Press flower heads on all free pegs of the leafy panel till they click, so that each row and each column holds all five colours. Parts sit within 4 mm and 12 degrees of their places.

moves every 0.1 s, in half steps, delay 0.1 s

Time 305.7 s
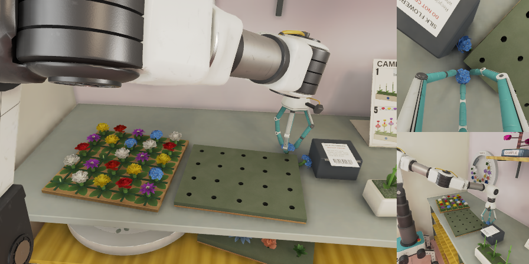C531 R577643466500600500400500494038t500475700i523513700m479512699e542545383

R493424495
R479400495
R459390493i498500500e538458468
R427404490e536464467
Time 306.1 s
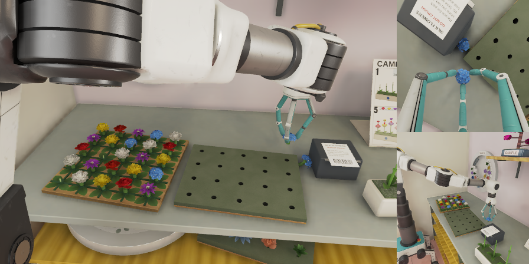C531 R576631466500600500400500494038t500475700i522513699m478512699e548540379

R399430486t500501499e527478470
R377462484i498499499e516494478
R369482485
R367494485
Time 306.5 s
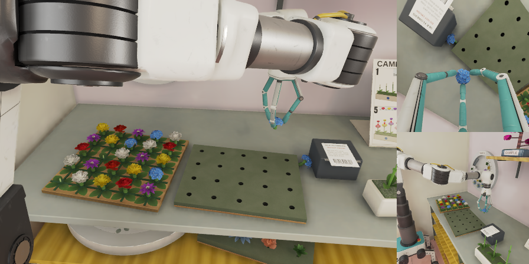C531 R560617465501600500400501494038t500475699i522513699m478512699e554535372

R367498485
R364496486
R364496486
R365498484
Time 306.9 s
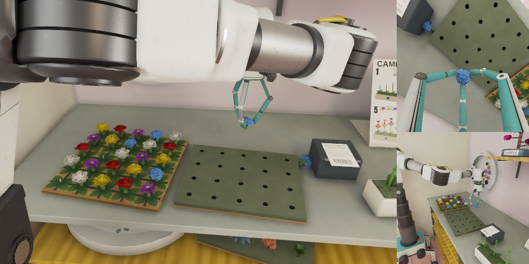C531 R537617462501600500400501494038t500475699i522513699m478512699e554537372

R365498484i499499500e480512523
R367498485
R366496487
R367498485
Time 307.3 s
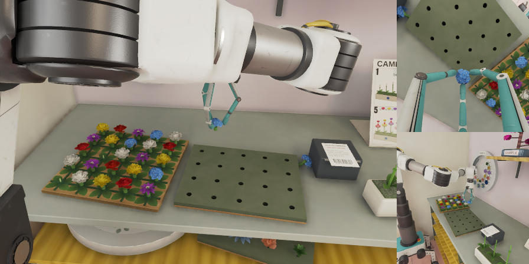C531 R513617460500600500400500494038t500475699i523513699m479512699e550540376

R365498484
R365498484
R367496485
R366496487t500501500e444516546
